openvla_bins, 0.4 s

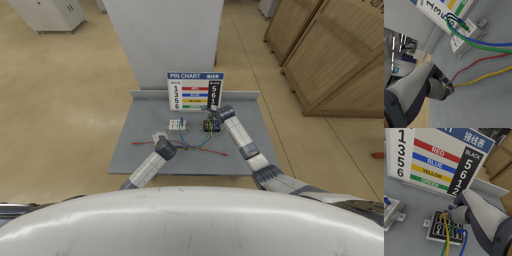R 107 -64 818, -27 47 84, 18 -83 53, 0, tips 13 41 126, 17 54 126, 7 44 66, -10 42 58, -22 41 52. L -184 96 755, -36 48 80, 16 88 -46, 0, tips 15 -34 125, 17 -48 125, 7 -44 68, -10 -42 60, -21 -40 54. Base. Head 0 58. Camera 750, 0 -53 -85

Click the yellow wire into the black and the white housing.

128 128 128 128 128 128 0 128 128 128 128 128 128 128 128 128 128 128 128 128 128 128 125 149 134 123 80 156 0 128 128 128 128 128 128 128 128 128 128 128 128 128 128 128 128 128 128 128 128
